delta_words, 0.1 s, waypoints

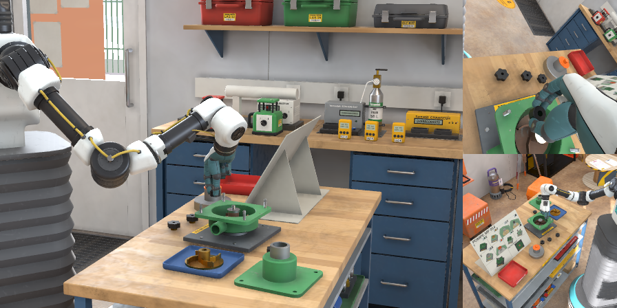R -43 480 1811, 1 100 -1, -28 1 96, 19, tips 15 30 124, 23 62 125, 6 65 125, -10 43 56, -22 41 51. Base. Camera 615, 0 20 98, 100 -1 0

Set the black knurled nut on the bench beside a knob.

R left 70 down 22 near 4 cw 9 tipleft 1 close 15t502519494i499492497m500490496r500500500l501499501 B500500500
